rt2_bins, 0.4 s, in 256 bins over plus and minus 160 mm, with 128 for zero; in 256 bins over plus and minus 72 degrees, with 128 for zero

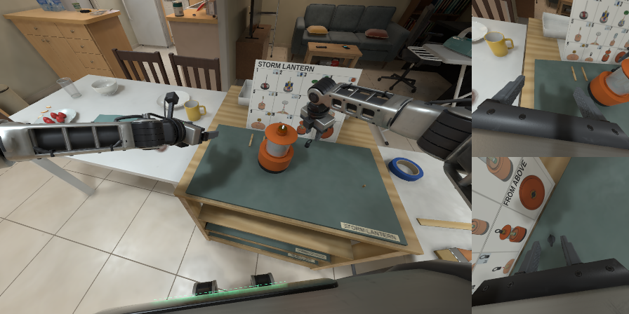R 555 -371 887, 11 -29 -95, -93 -36 1, 40. L 537 63 969, 69 -45 -57, -54 -84 0, 97. Base. Head -6 51. Camera 116 -8 1326, 63 -7 -78, -11 -99 0

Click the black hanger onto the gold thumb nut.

0 128 128 119 128 128 128 162 128 128 128 128 128 128 30 128 128 128 128 128
